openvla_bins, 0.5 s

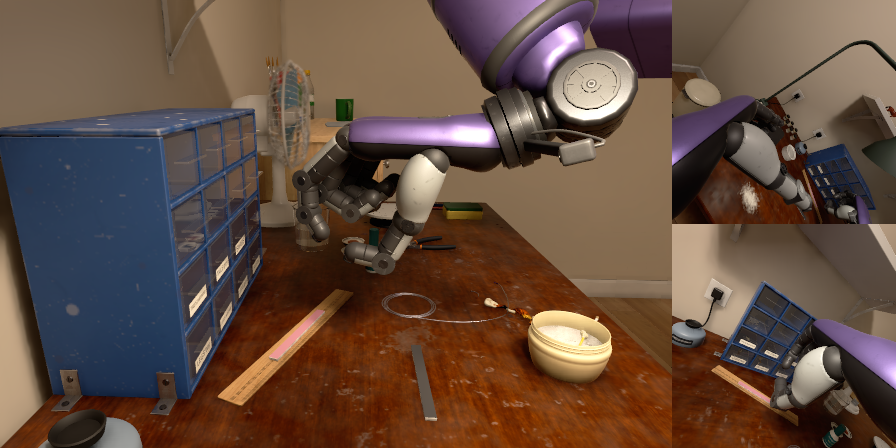R -2 31 585, -47 81 34, -82 -55 16, 9, tips 30 57 196, 30 109 198, 11 76 130, -17 71 115, -37 68 104. L 297 59 66, -62 -14 77, 73 -46 50, 168, tips 26 18 216, 37 -182 218, 7 -183 219, -22 -184 213, -49 -181 180. Camera 338, 0 -96 -29

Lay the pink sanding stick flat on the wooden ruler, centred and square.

135 116 121 132 118 139 14 128 128 128 127 128 128 128 128 128 128 128 128 128 128 128 128 128 128 128 128 128 255 128 128 128 128 128 128 128 128 128 128 128 128 128 128 128
